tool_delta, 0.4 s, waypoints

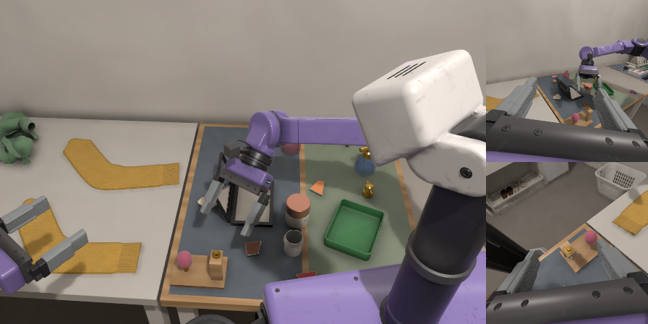R -45 729 597, -45 62 -64, -82 0 57, 94. L -308 572 466, 63 7 78, 77 7 -63, 94. Base. Camera 876, -1 69 73, 100 1 0

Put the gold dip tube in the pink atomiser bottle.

R496500515500500500463 L500500500 B500500500
